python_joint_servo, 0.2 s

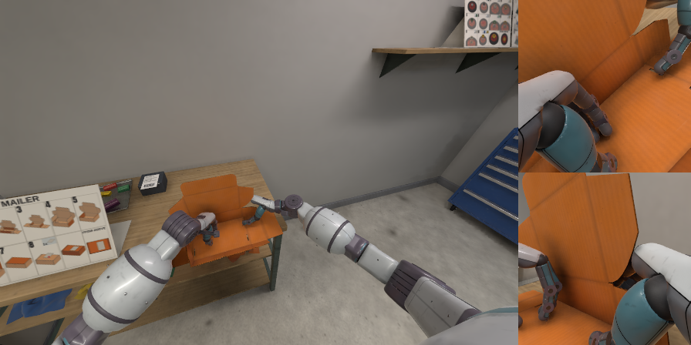R joints 37 36 -37 84 118 -40 -38, 686 -81 873, -8 80 -60, 80 41 43, 48, tips 22 26 152, 29 96 155, 6 94 154. L joints 38 31 -43 114 21 -76 37, 619 61 863, -2 -4 -100, -97 25 1, 26, tips 20 -34 153, 30 -80 155, 5 -80 154. Torso joints 540. Base. Head -15 37. Camera 148 -23 1532, 77 -21 -60, -26 -97 0
right.servo_j([0.653, 0.632, -0.643, 1.468, 2.064, -0.698, -0.660])
right.gripper.move(0.048)
right.move_thumb(0.022, 0.026, 0.152)
right.move_index(0.029, 0.096, 0.155)
right.move_middle(0.006, 0.094, 0.154)
left.servo_j([0.665, 0.543, -0.753, 1.982, 0.369, -1.332, 0.644])
left.gripper.move(0.026)
left.move_thumb(0.020, -0.034, 0.153)
left.move_index(0.030, -0.080, 0.155)
left.move_middle(0.005, -0.080, 0.154)
torso.move(0.540)
base.move(0.000, 0.000, 0.000)
head.move(-0.263, 0.645)

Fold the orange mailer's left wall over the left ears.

right.servo_j([0.649, 0.626, -0.634, 1.476, 2.068, -0.693, -0.664])
right.gripper.move(0.058)
right.move_thumb(0.021, 0.019, 0.153)
right.move_index(0.030, 0.097, 0.155)
right.move_middle(0.006, 0.096, 0.154)
left.servo_j([0.651, 0.542, -0.755, 1.973, 0.348, -1.307, 0.653])
left.gripper.move(0.025)
left.move_thumb(0.028, -0.037, 0.153)
left.move_middle(0.005, -0.084, 0.156)
